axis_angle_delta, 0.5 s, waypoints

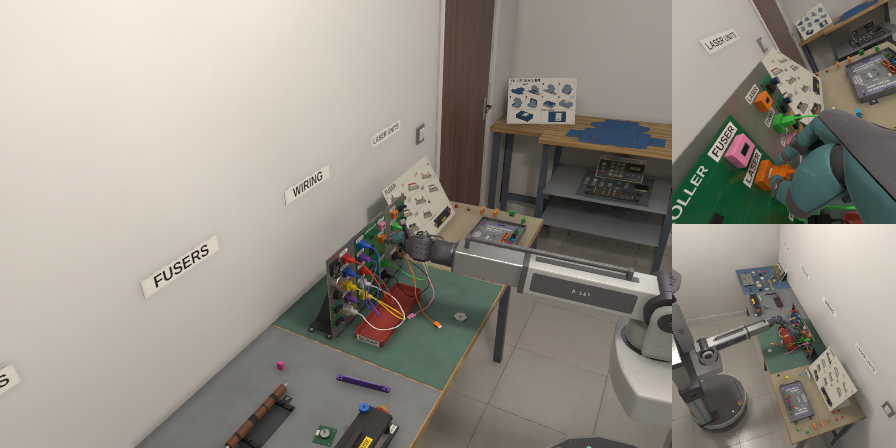R 845 -171 1070, 89 -23 -40, -29 -95 -12, 0, tips 15 38 120, 20 63 123, 7 32 70, -8 29 64, -17 31 57. Base. Camera 397 1299 1964, 35 -81 -47, -93 -37 -6

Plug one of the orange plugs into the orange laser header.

position: 0.5 0.0 0.0; rotation: 0.98 0.15 -0.13 5.2; thumb: 0.3 1.6 -0.7; index: 0.0 -2.2 -0.7; middle: 0.0 0.0 0.0; ring: 0.0 0.0 -0.1; little: 0.1 0.0 0.0
base: 0.0 0.0 0.0
